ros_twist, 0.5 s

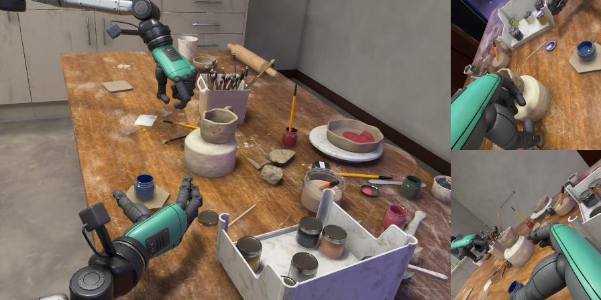R 511 -166 115, 10 99 -5, 99 -9 9, 96, tips 15 -12 123, 21 106 124, 4 107 125, -12 107 121, -28 103 103. L 622 123 130, 3 0 -100, -43 90 -1, 10, tips 17 -29 107, 17 -65 108, 6 -43 75, -10 -40 66, -21 -39 59. Camera 378 -706 506, 37 79 -49, 92 -38 9

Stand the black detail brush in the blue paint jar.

right_twist: {linear: {x: 0.000, y: 0.000, z: 0.000}, angular: {x: 0.00, y: 0.00, z: 0.00}}
right_gripper: {position: 0.096}
right_thumb: {thumb_x: 0.000, thumb_y: 0.000, thumb_z: 0.000}
right_index: {index_x: 0.000, index_y: 0.000, index_z: 0.000}
right_middle: {middle_x: 0.000, middle_y: 0.000, middle_z: 0.000}
right_ring: {ring_x: 0.000, ring_y: 0.000, ring_z: 0.000}
right_little: {little_x: 0.000, little_y: 0.000, little_z: 0.000}
left_twist: {linear: {x: 0.064, y: 0.141, z: -0.012}, angular: {x: 0.05, y: -0.15, z: -0.48}}
left_gripper: {position: 0.008}
left_thumb: {thumb_x: 0.000, thumb_y: -0.003, thumb_z: 0.000}
left_index: {index_x: -0.001, index_y: -0.002, index_z: 0.000}
left_middle: {middle_x: -0.001, middle_y: -0.002, middle_z: -0.001}
left_ring: {ring_x: 0.000, ring_y: 0.000, ring_z: 0.000}
left_little: {little_x: 0.000, little_y: 0.000, little_z: 0.000}
